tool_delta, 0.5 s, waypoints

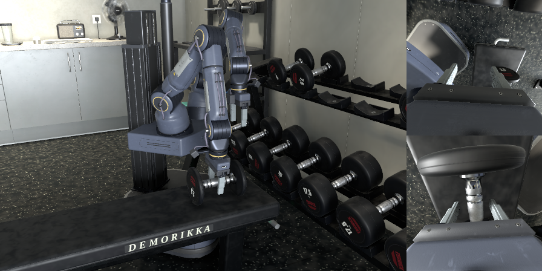R 34 598 1243, -5 99 13, -38 -14 91, 70. L 135 420 1470, 0 100 0, 40 0 -92, 79. Camera 1096, -1 31 95, 100 2 0

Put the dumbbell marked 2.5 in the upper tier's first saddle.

R501500473500500500500 L500500500
